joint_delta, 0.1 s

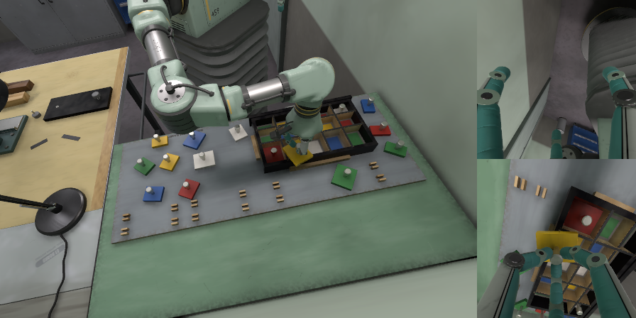R joints 81 35 -84 92 -134 111 69, 537 -191 122, 0 0 -100, -65 76 0, 14, tips 0 -15 146, 13 7 146, -13 7 146. L joints 158 12 -131 131 -60 85 -40, 264 158 353, -12 39 -91, 4 -92 -39, 142, tips 0 82 147, 71 -41 147, -71 -41 147. Torso joints 385. Base. Camera 690 -552 679, -41 33 -85, 75 65 -11

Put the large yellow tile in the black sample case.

R483491520535474526640486t500512494i485491491m516491491 B500500500
